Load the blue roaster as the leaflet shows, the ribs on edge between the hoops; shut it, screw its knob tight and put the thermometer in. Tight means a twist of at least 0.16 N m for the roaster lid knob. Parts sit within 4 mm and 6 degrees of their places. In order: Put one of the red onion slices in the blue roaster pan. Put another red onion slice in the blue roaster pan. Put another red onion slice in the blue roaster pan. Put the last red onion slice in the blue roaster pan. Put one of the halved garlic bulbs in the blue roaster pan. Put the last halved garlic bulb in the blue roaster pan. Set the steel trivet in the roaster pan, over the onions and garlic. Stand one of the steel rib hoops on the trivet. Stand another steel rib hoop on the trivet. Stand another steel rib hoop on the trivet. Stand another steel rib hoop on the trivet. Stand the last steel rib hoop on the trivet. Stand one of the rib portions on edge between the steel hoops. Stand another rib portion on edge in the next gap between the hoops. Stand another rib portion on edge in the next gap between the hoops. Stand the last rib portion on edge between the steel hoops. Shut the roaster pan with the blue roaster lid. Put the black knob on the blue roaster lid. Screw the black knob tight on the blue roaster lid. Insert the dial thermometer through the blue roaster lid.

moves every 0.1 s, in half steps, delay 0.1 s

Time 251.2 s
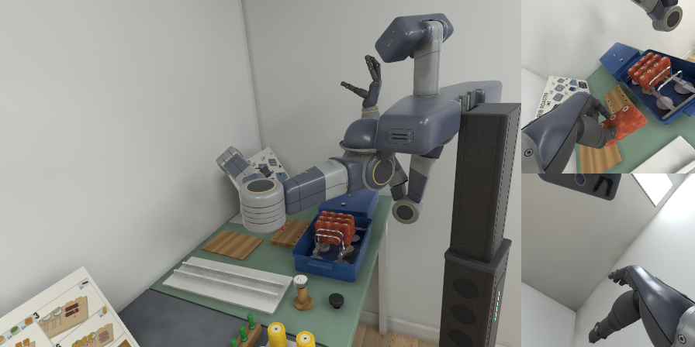C519 R584517546446426540566433466096t515488623i521606624m504606625r487607622l472604602e618641510 L490614495502600505449505414006t516463624i515429625m506455563r490457556l478458551e495569398

L522490500505488494500
L512494501502494496500
hold
L504496498
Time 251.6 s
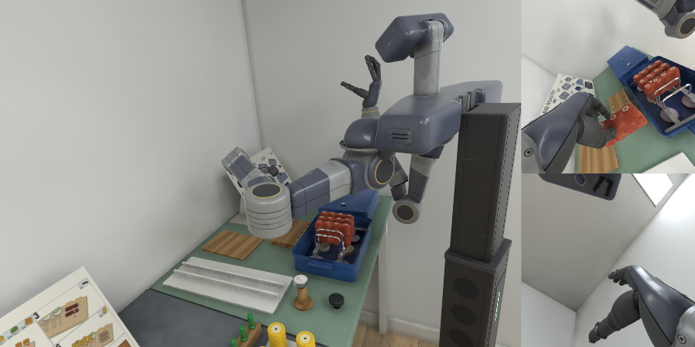C519 R584517546446426540566433466096t515488623i521606624m504606625r487607622l472604602e618641510 L493613495504600508454509412006t516463624i515429625m506455563r490457556l478458551e496570396

hold
hold
hold
B498498500
B490491500
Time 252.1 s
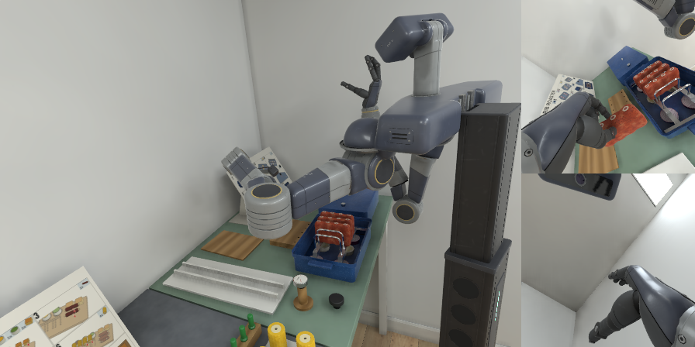C519 R584517546446426540566433466096t515488623i521606624m504606625r487607622l472604602e618641510 L493613495505600508454509412006t516463624i515429625m506455563r490457556l478458551e497570396

B478482500
B468473501
B461467501
B457464501
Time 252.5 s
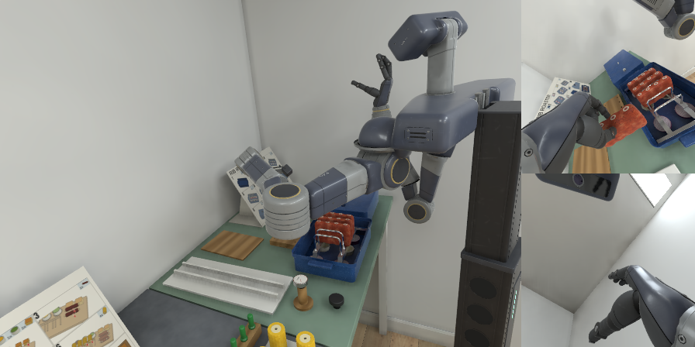C519 R601517543446426540567433467096t515488623i521606624m504606625r487607622l472604602e635641508 L510613492504600508454509412006t516463624i515429625m506455563r490457556l478458551e514569393

B456463501
B459465501
B464470500
B472476500
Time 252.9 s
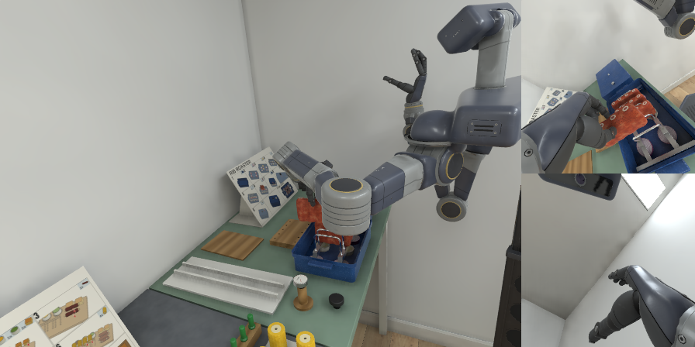C519 R625517540446426540567433467096t515488623i521606624m504606625r487607622l472604602e658641505 L535612489504600508454509412006t516463624i515429625m506455563r490457556l478458551e538570390

L496500500 B482485500
B493494500
hold
hold
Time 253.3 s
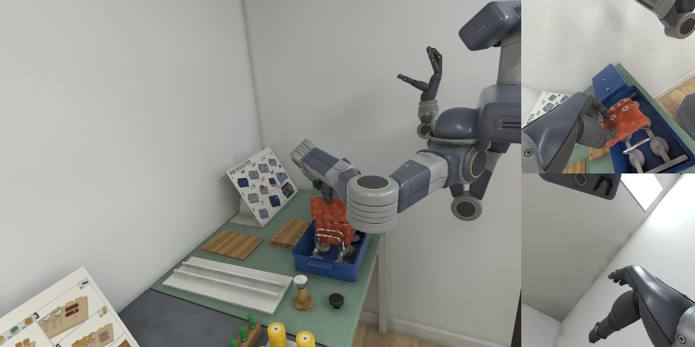C519 R632517539446426539567433467096t515488623i521606624m504606625r487607622l472604602e665641504 L541612489504600508454509412006t516463624i515429625m506455563r490457556l478458551e544570390

hold
hold
hold
hold
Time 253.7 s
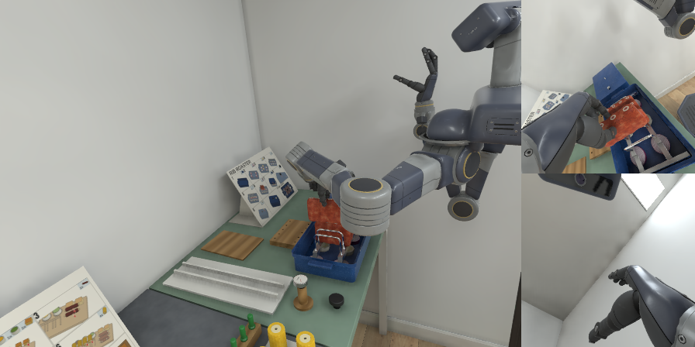C519 R630517539446426539567433467096t515488623i521606624m504606625r487607622l472604602e665641504 L540613489504600508454509412006t516463624i515429625m506455563r490457556l478458551e544570389

hold
hold
hold
L502508498
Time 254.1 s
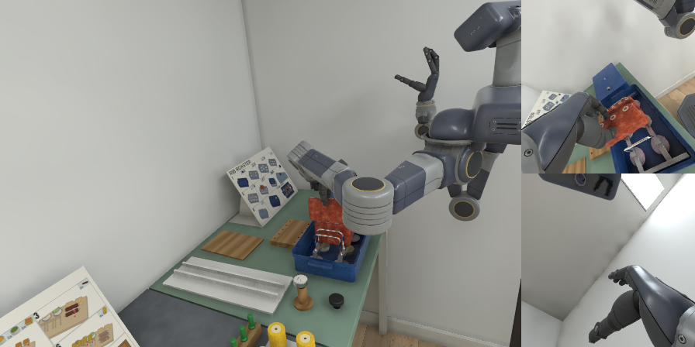C519 R630517540445426540566433467096t515488623i521606624m504606625r487607622l472604602e665641504 L540613489504600508454509412006t516463624i515429625m506455563r490457556l478458551e544570390

L502518498
L502520498
L502516498
L502508500
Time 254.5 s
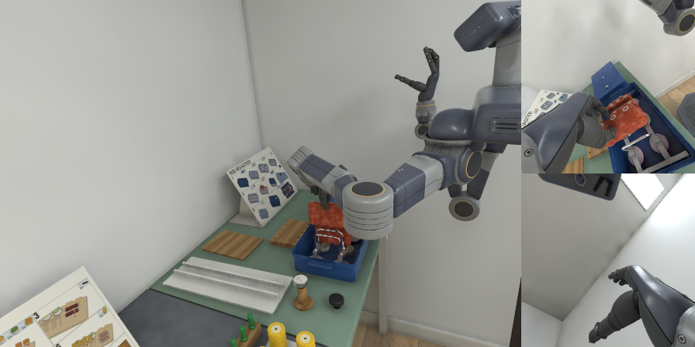C519 R631517539445426539567433467096t515488623i521606624m504606625r487607622l472604602e665641504 L539617488504600508454509412006t516463624i515429625m506455563r490457556l478458551e544573389

hold
hold
hold
L504508498506502501500
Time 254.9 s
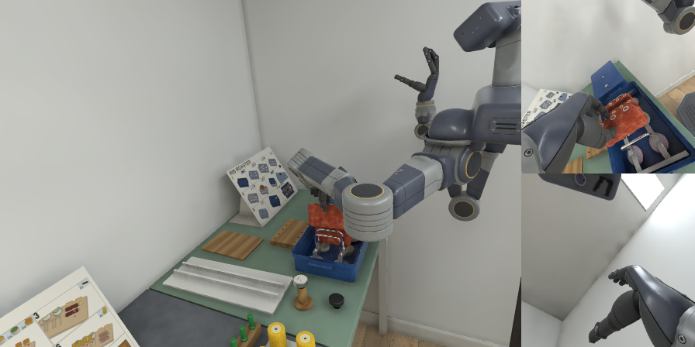C519 R630517539445426540567433467096t515488623i521606624m504606625r487607622l472604602e665641504 L539618488504600508454509412006t516463624i515429625m506455563r490457556l478458551e544573389

L502522498510502501500
L502526498508502501500e509524491
L504526498e504516496
L504524500502500500500e504516496
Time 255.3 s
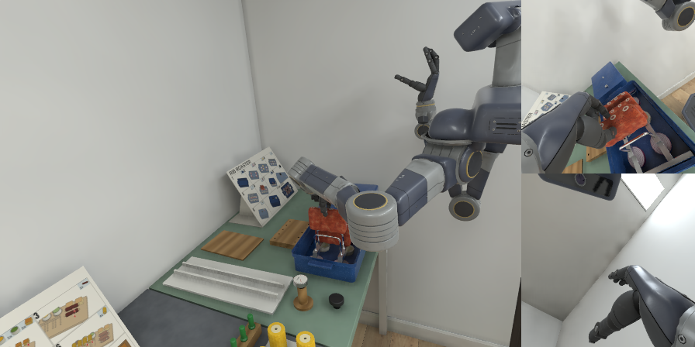C519 R630517539445426539567433467096t515488623i521606624m504606625r487607622l472604602e665641504 L539624488504599513453513413006t516463624i515429625m506455563r490457556l478458551e546579388

L504524500e502514502
L504528500e502516502
L504530502e502520502
L506530503e502518502
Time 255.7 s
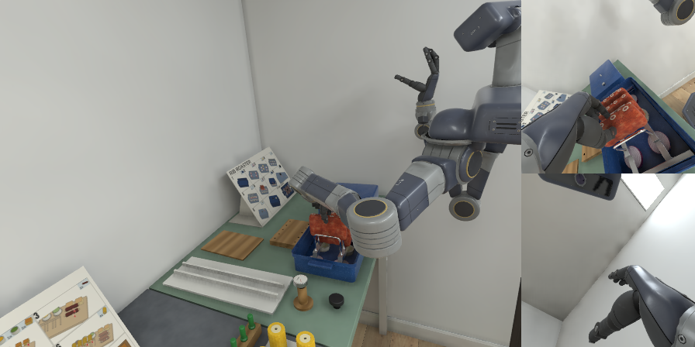C519 R630517539445426540567433467096t515488623i521606624m504606625r487607622l472604602e665641504 L539631489504599513453514413006t516463624i515429625m506455563r490457556l478458551e546583388

L506532503e502518504
L506532503e502516504
L506530505e499514506
L504524502
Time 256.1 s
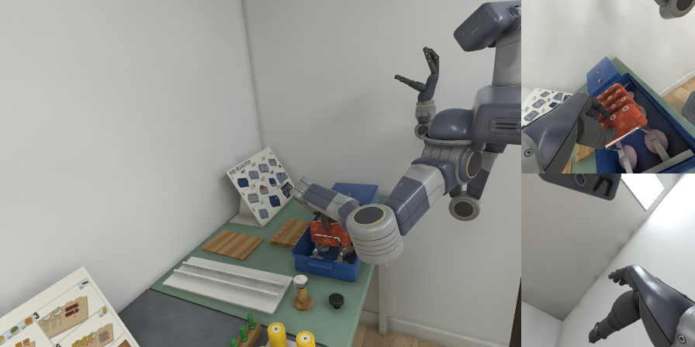C519 R630517539445426540567433467096t515488623i521606624m504606625r487607622l472604602e665641504 L540639489504599513453514413006t516463624i515429625m506455563r490457556l478458551e547586389

L502516500
L502506498
hold
Lt501480492
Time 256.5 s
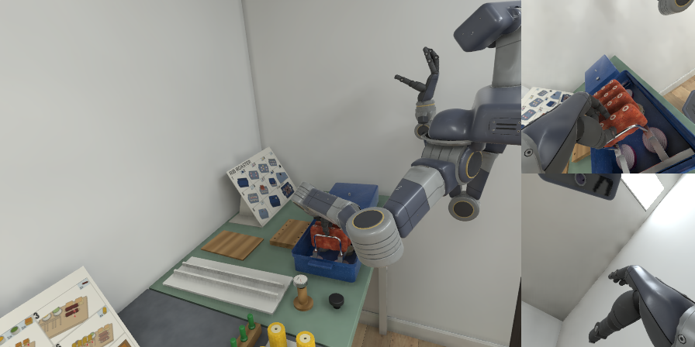C519 R630517539445426539567433467096t515488623i521606624m504606625r487607622l472604602e664641504 L540641490504599513453514413006t516463624i515429625m506455563r490457556l478458551e547588389

hold
L504500500t501484494i502517496
Lt500495498i500506499
Lt500501500i500499500
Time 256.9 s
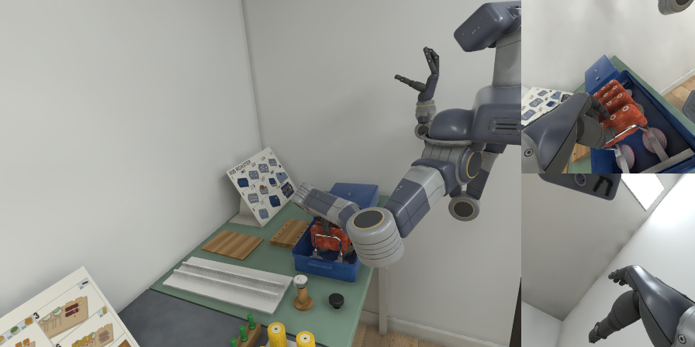C519 R630517539445426539567433467096t515488623i521606624m504606625r487607622l472604602e664641504 L540641490504599513453514413006t516463624i515428625m506455563r490457556l478458551e547588389

L502498498t500502500i500498500
hold
Lt500502500
hold
Lt500503501
hold
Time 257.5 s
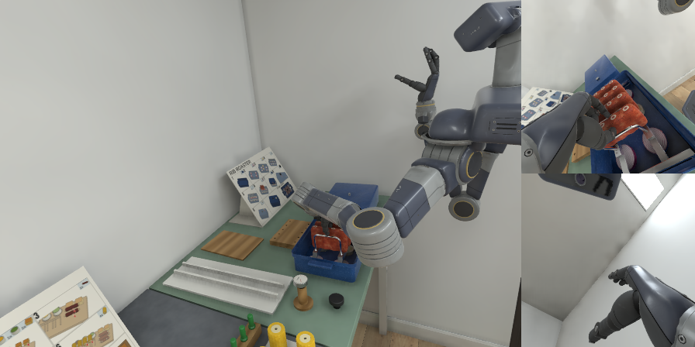C519 R630517539445426540567433467096t515488623i521606624m504606625r487607622l472604602e664641504 L540641490504599513453514413008t516464623i515425626m506455563r490457556l478458551e547588389

Lt501504501
L502496498
L502480498i501502500
L502464498t500504501
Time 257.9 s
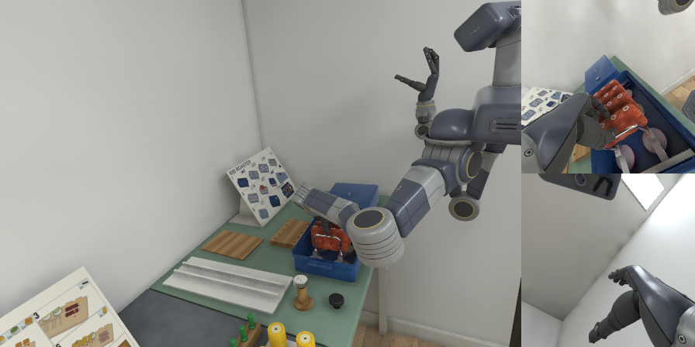C519 R630517540445426540567433467096t515488623i521606624m504606625r487607622l472604602e664641504 L540640490504599513453514413010t517465624i515425625m506455563r490457556l478458551e547587389

L502456500i500501500m500500501
L504456500t499507500i499501500m500501505r500501502l500501501e494474499
L504458500i499503500m500500506r500502506l501502505e494472499
L504462500t499505500i500505500m500500506r500502504l500502504
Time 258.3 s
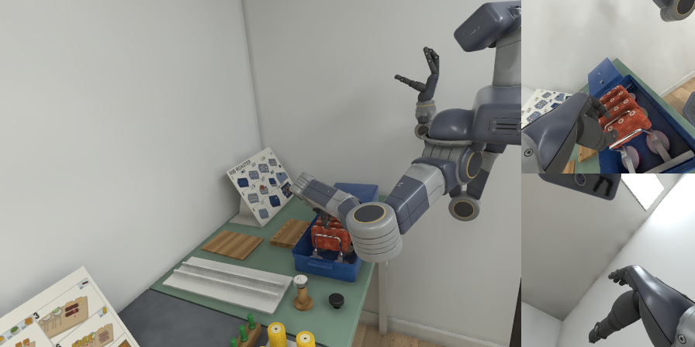C519 R630517539446426539567433467096t515488623i521606624m504606625r487607622l472604602e665641504 L540631489504599513453514413014t516471624i515427626m506456566r490457557l478459552e546582388

L504476500m500500506r500502506l501501506
Li500502500r500501505
L502498500m500500503l501500504
Lm500500502r500500502
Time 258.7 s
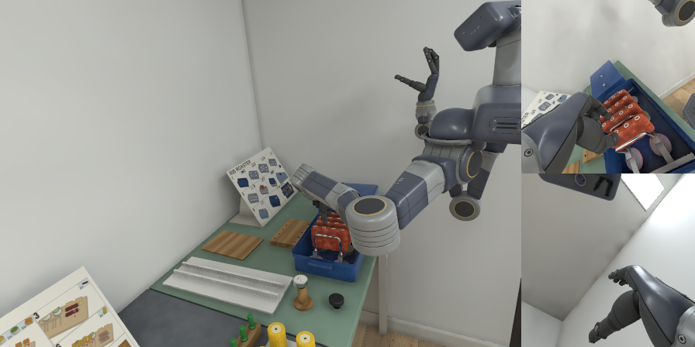C519 R630517539445426539567433467096t515488623i521606624m504606625r487607622l472604602e665641504 L540627489504599513453514413016t515474624i515431626m506456573r490460564l479461558e546581388

Lr500500501
Lr500500501
L502500498504500498500t500508500i500493500
L502502496509500495500
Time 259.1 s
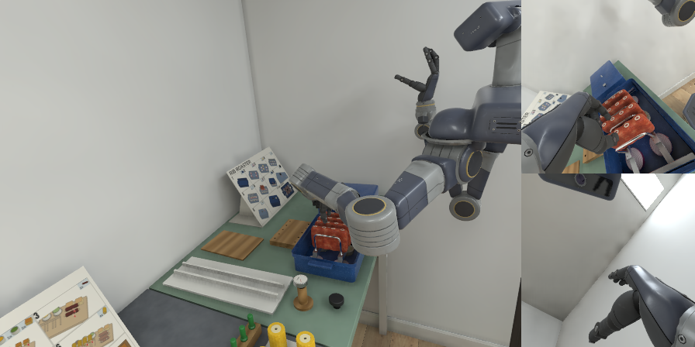C519 R630517539445426540567433467096t515488623i521606624m504606625r487607622l472604602e665641504 L540627489505599515453515413018t515476625i515430626m506456574r490460566l479461560e546582388

L501506494515500491500
L499510492521500488500
L499510490522500484500
L499510490520498486500e527544491
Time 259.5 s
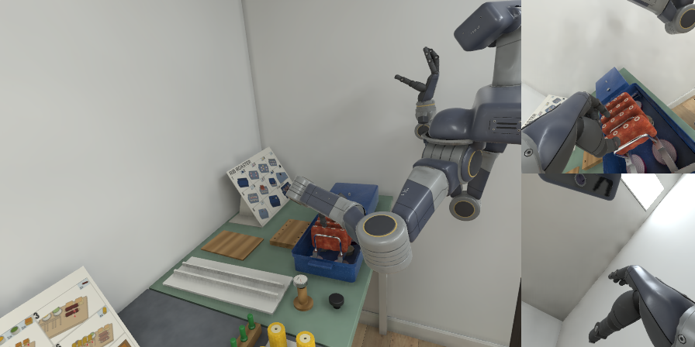C519 R630517539445426539567433467096t515488623i521606624m504606625r487607622l472604602e665641504 L540629488514595528455532416027t515482624i515424626m506456574r490460566l479461560e552592385

L501518492517498490500e523538494
L503530494511500493500e518536500
L502536498507500495500e511530507
L502538500502500498500
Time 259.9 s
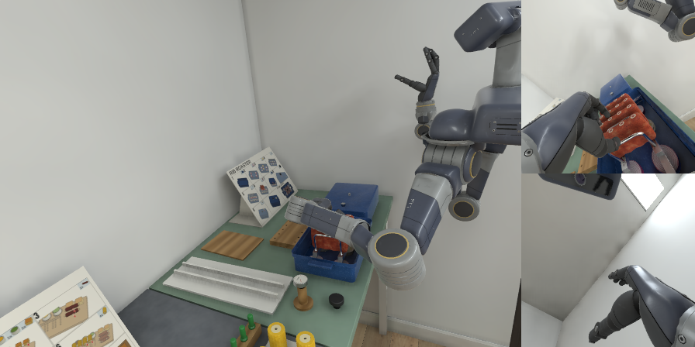C519 R630517539445426539567433467096t515488623i521606624m504606625r487607622l472604602e664641504 L539635487520591538458542420027t515482624i515424626m506456574r490460566l479461560e556600385

L506530505
L509516509
L509506511
L509500513
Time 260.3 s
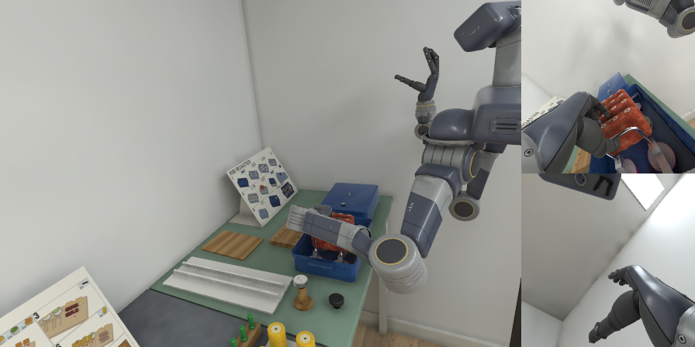C519 R630517539445426539567433467096t515488623i521606624m504606625r487607622l472604602e664641504 L540640489520591537458542420027t515482624i515424626m506456574r490460566l479461560e557603386

L509498511
L509498511
hold
L500494496
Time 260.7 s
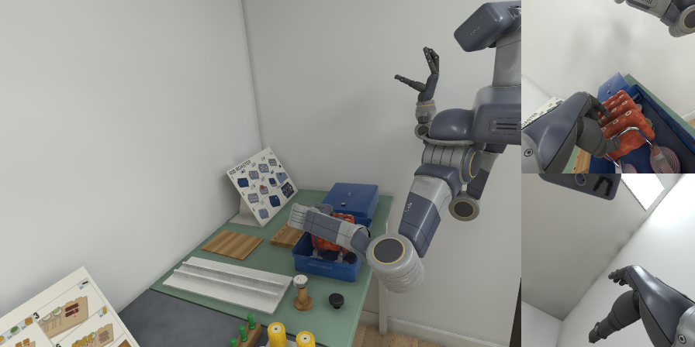C519 R630517539445426540567433467096t515488623i521606624m504606625r487607622l472604602e664641504 L541640491520591537458542420027t515482624i515424626m506456574r490460566l479461560e556603387

L497484490
L499472492
L502462496e491476493
L502454498
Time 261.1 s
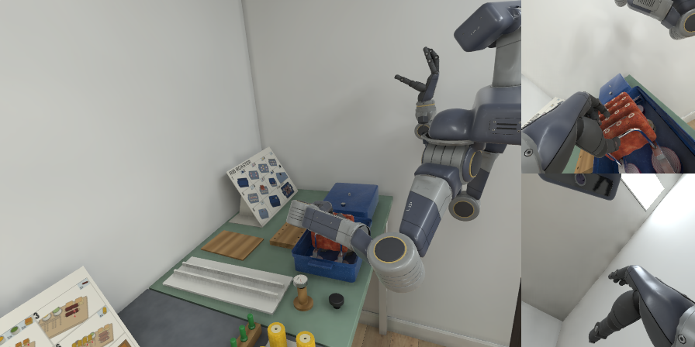C519 R630517539445426539567433467096t515488623i521606624m504606625r487607622l472604602e664641504 L541635490520591537458542420027t515482624i515424626m506456574r490460566l479461560e556600385

L502452498
L502458498
L502472498
L504486500
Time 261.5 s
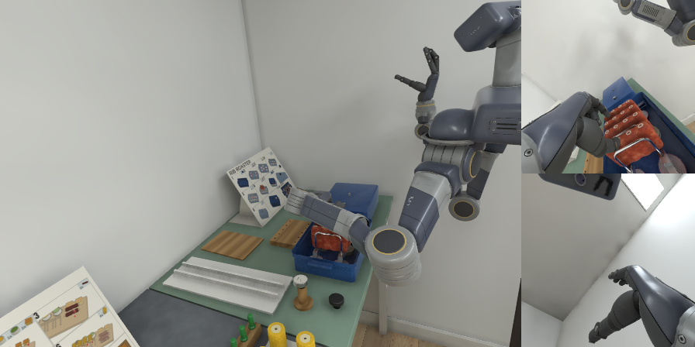C519 R630517539445426539567433467096t515488623i521606624m504606625r487607622l472604602e664641504 L540626489520591537458542420027t515482624i515424626m506456574r490460566l479461560e554596385

L504496500
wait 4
L504500500
hold
hold
hold
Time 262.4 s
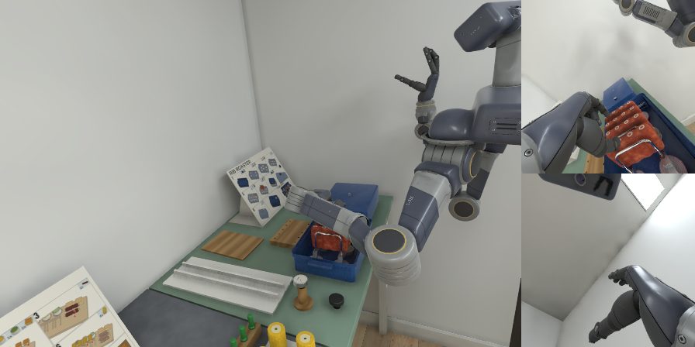C519 R630517539445426539567433467096t515488623i521606624m504606625r487607622l472604602e664641504 L540626489520591537458542420027t515482624i515424626m506456574r490460566l479461560e554596385

L500502520494502501500t500494500i500506500
L497504544486502503500e454468539
L495508568476502503500t500495500i500506500e433448565
L493512584470502503500t500495500i500506500e426446593
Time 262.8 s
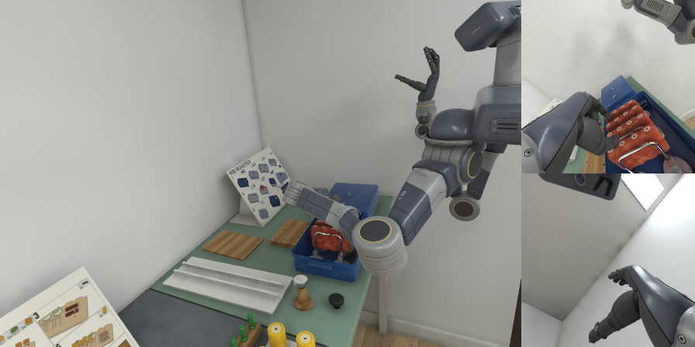C519 R630517539446426539567433467096t515488623i521606624m504606625r487607622l472604602e665641504 L539627498519594527456533416019t515477624i515430626m506456574r490460566l479461560e545590393

L492514596468502503500i500506500e430444617
L494516600467502505500t500496500i500506500
L496514592469502507500t499495500i500506500
L496514576475502505500t499495500i500506500
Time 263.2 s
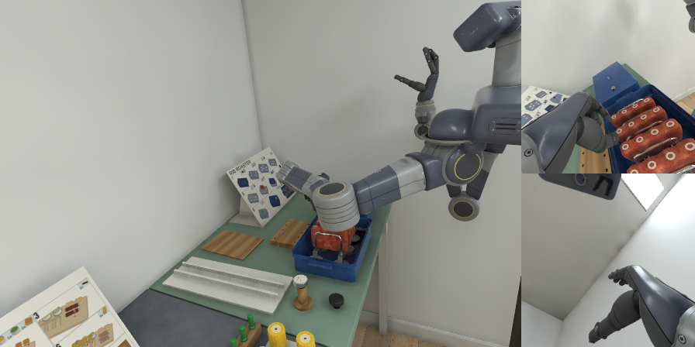C519 R630517540445426540566433467096t515488623i521606624m504606625r487607622l472604602e664641504 L537631518517599502454510412010t515472625i515437626m506456574r490460566l479461560e532579421

L497528552481500504500t500495500i501506500
L501542532488500503500t500495500i500505500e500502560
L503548514t500495500e503514532
L502546504e505524513
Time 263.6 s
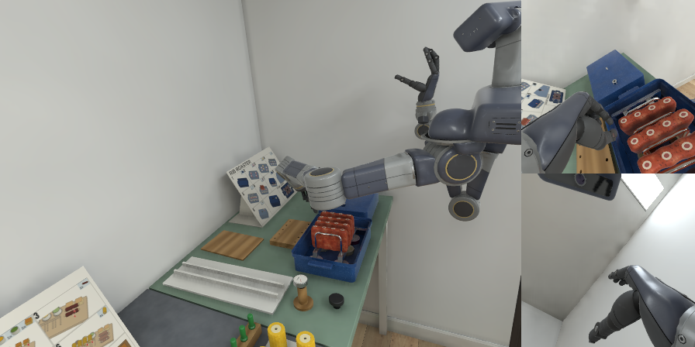C519 R631517540445426540567433467096t515488623i521606624m504606625r487607622l472604602e664641504 L537640527516598491453500412001t515466625i516443626m506456574r490460566l479461560e532579435

L502542498t500494498i501506497m500500499r500500499l500500499e506528505
L502538498t500498500i500500499m500500501r500500501l500501500e503520506
L508524497i500498500m500500501r500500501e502512500
L513508495
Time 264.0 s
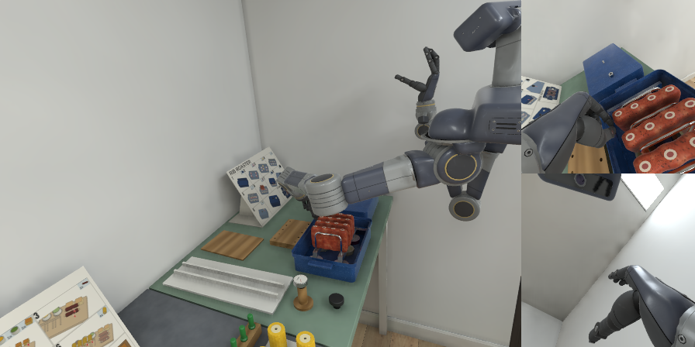C519 R630517539445426540567433467096t515488623i521606624m504606625r487607622l472604602e664641504 L537648526515598492453500412000t515462624i516445625m506456575r490460566l479461560e533584436

L513500493
L513498493r500500499
Lm500500499
hold
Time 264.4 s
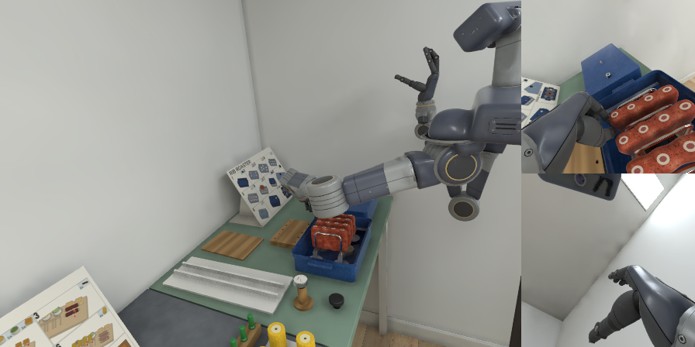C519 R631517539445426539567433467096t515488623i521606624m504606625r487607622l472604602e664641504 L539648525515599492453500412000t515462625i516444625m506456575r490460566l479461560e533584434

L496494502
L492490503
L494478503
L498464502
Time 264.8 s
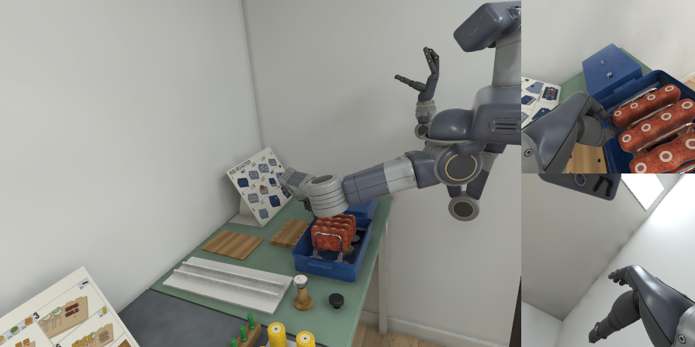C519 R630517540445426540567433467096t515488623i521606624m504606625r487607622l472604602e664641504 L537646526515598492453500412000t515462625i516444625m506456574r490460566l479462560e533583435

L500452502
L502448500e496470502
L502450500e496470502
L500460500e498478502
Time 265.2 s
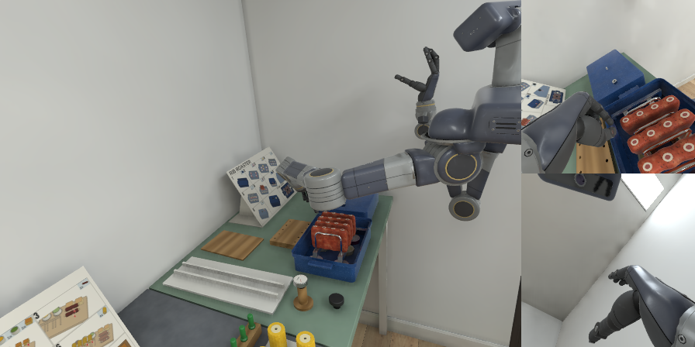C519 R631517539446426539567433467096t515488623i521606624m504606625r487607622l472604602e665641504 L537635526515599492453500412000t515462625i516444625m506456574r490460566l479462560e532577434

L502476500
hold
hold
hold
B498500495
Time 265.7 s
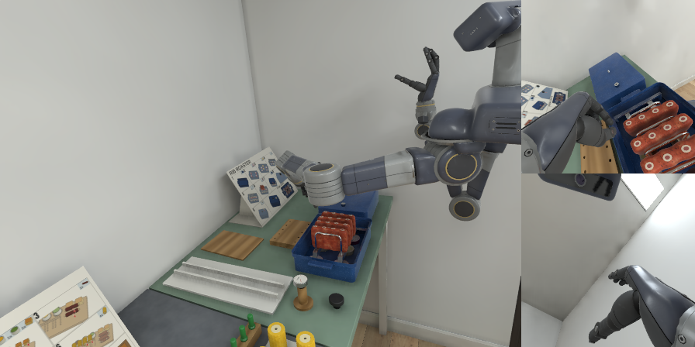C519 R630517540445426540567433467096t515488623i521606624m504606625r487607622l472604602e665641504 L537632527515599492453500412000t515462625i516444625m506456574r490460566l479462560e532575434

B493500481
B486499463
B481499451
B480499449
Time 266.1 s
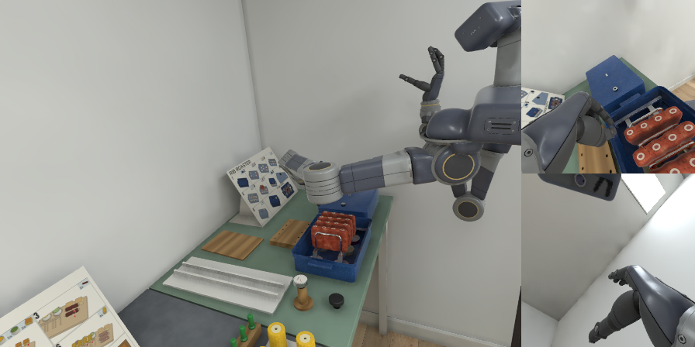C519 R639517539449426544564433462096t515488623i521606624m504606625r487607622l472604602e674641499 L545633533515598491446500416000t515462625i516444625m506456574r490460566l479462560e534575443

B483500455
B488500469
B495500487
hold
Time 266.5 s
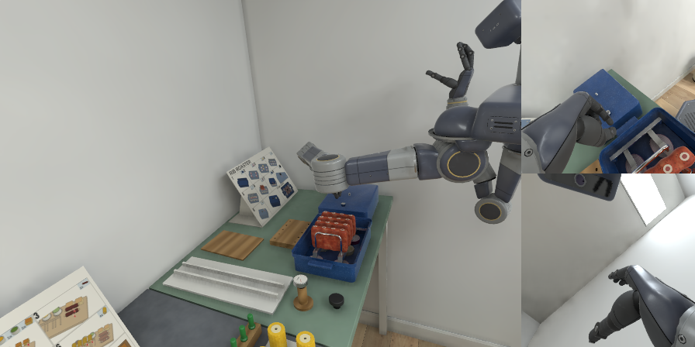C519 R657517534454426549559433454096t515488623i521606624m504606625r487607622l472604602e682641493 L562632540513599489437500423000t515462625i516444625m506456574r490460566l479462560e538575452

hold
hold
hold
hold
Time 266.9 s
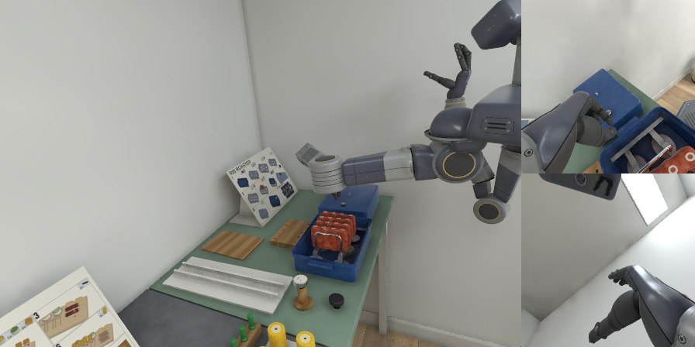C519 R654517536454426549559433454096t515488623i521606624m504606625r487607622l472604602e682641494 L560633541514598489437500422000t515462625i516444625m506456574r490460566l479462560e537575451

hold
hold
hold
hold
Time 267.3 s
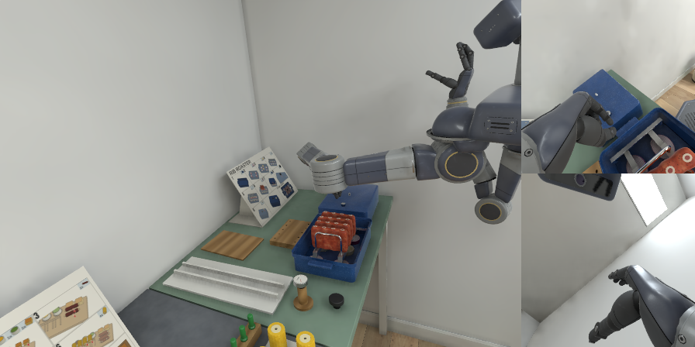C519 R655517535454426549559433454096t515488623i521606624m504606625r487607622l472604602e682641494 L561632541513599489437500422000t515462625i516444625m506456574r490460566l479462560e538575451

hold
Lt500506501i499491502m500500505r500500502
Lt500522503i500476504m499496523r500501515l501502506
Lt500538501i503461501m497474543r498490540l500498528
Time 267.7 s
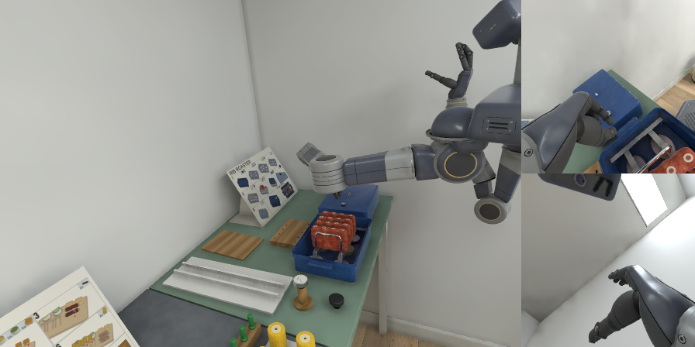C519 R655517535454426549559433454096t515488623i521606624m504606625r487607622l472604602e682641494 L561632541513599489437500422003t515466625i516438627m506457578r490460567l479462560e538575451

Lt500541497i504463497m498451542r497457552l497472546
Lt500529495i505476495m499444524r496433536l493441536
Lm501467507r500452514l494443513
Lm500483500r501478499l496464495
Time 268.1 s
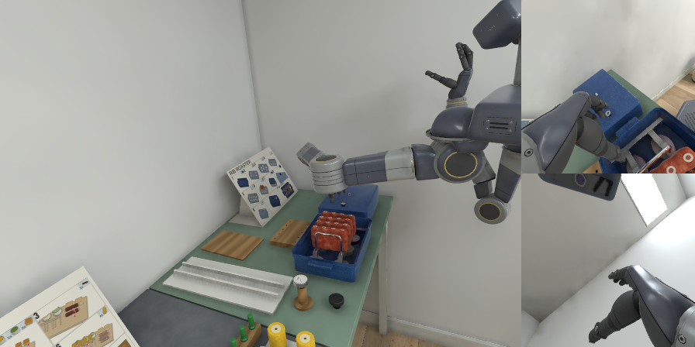C519 R655517535454426549559433454096t515488623i521606624m504606625r487607622l472604602e682641494 L561633541513598489437500422093t515509624i520399626m504404625r486408624l474420609e538575451

Lr501491498l499485494
Lm500496500
hold
Rr500497501 Ll500499500
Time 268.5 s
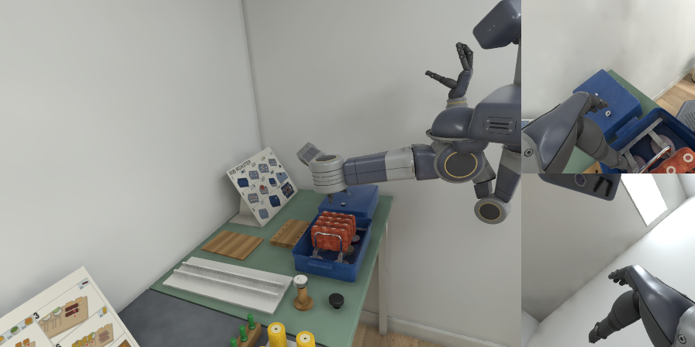C519 R655517535454426549559433454096t515488623i521606624m504606625r487607622l472604602e682641494 L561633541513599489437500422096t515512623i521399626m504394625r488394621l472396602e538575451

Ri501500500m501500500r500476499l501488505
Ri502500500m502500500r501442481l504457504
Ri502500500r502441455l507438480
Rr502464451l505452456
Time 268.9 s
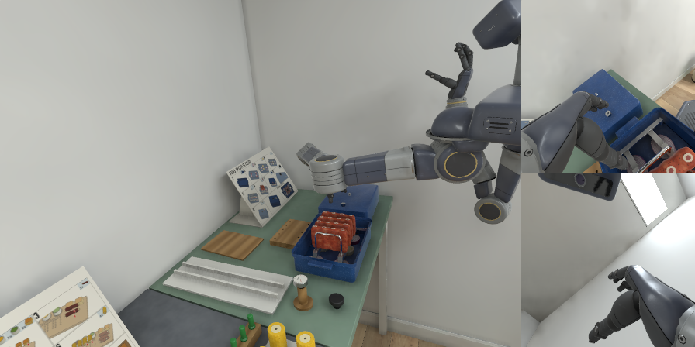C519 R655517535454426549559433454096t515488623i523605624m505606625r488560612l474572609e682641494 L561633541513599489437500422096t515512623i521399626m504394625r488393621l472396602e538575451

Rr501490469l502480458
Rr501499490l501498479
Rr501500498
Rr501500498l501500498
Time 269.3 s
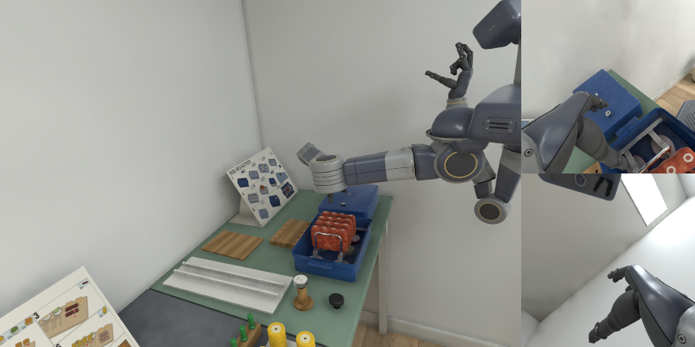C519 R655517535454426549559433454096t515488623i523606624m506606625r490539570l479538563e682641494 L561633541513599489437500422096t515512623i521399626m504394625r488393621l472396602e538575451

Rr500500498
Rr500500498l500500498
Rr500500498
Rl500501499
Rr500501499
Rl500501499
Rr500501499
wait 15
R500500502498500500500
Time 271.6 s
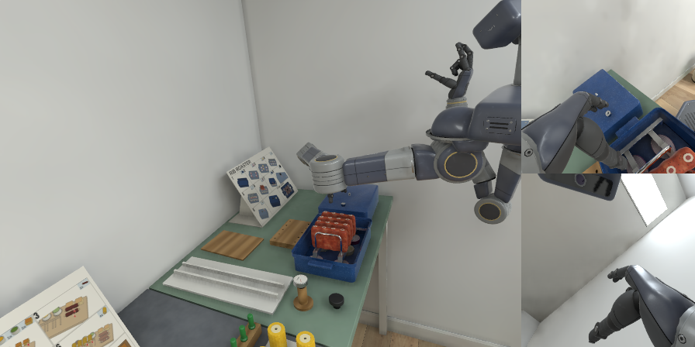C519 R655517535454426549559433454096t515488623i523606624m506606625r491540566l479539559e682641494 L561633541513599489437500422096t515512623i521399626m504394625r488393621l472396602e538575451

R492504515494498495500
R478512536487496491500
R462522556477494488500e505500513
R444534575470490481500e510500519
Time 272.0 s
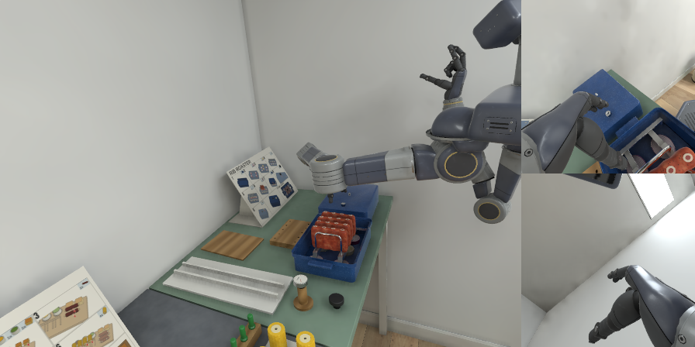C519 R649520543448435555556425464096t515488623i523606624m506606625r491540566l479539559e682641495 L561632541513599489437500422096t515512623i521399626m504394625r488393621l472396602e538575451

R428550589464488474500e512500521
R418570596459486468500e512500523
R408592597454484461500e514500524
R402614594452482455500e517500526
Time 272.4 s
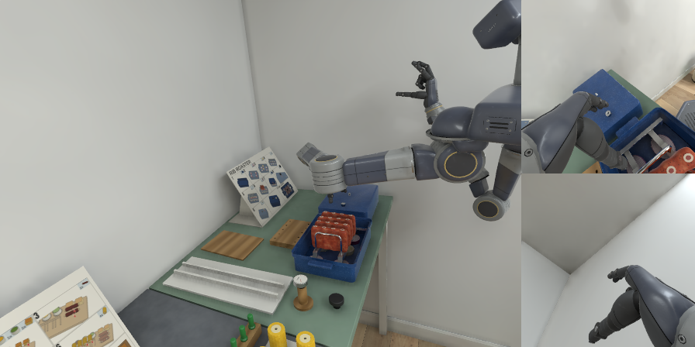C519 R630537565430469564537407496096t515488623i523606624m506606625r491540566l479539559e685641500 L561633541513599489437500422096t515512623i521399626m504394625r488393621l472396602e538575451

R401636584451478451500
R408656571449476448500
R420668552451474447500
R438674534453472447500e530498525
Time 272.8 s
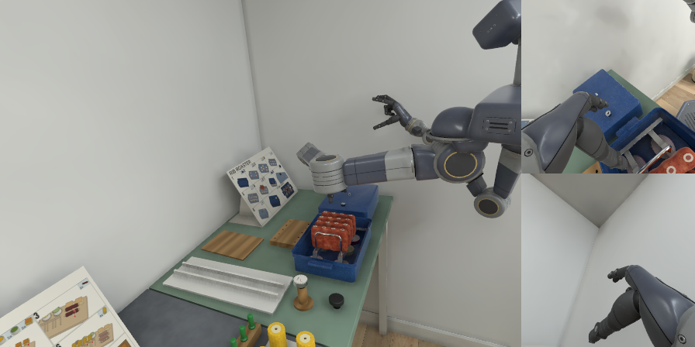C519 R608573581417522551497406535096t515488623i523606624m506606625r491540566l479539559e690641505 L561633541513599489437500422096t515512623i521398626m504394625r488393621l472396602e538575451

R456672514455470449500e532498521
R476664498459470453500e528498517
R490646483462472460500e527498515
R500624476467474466500e523498512
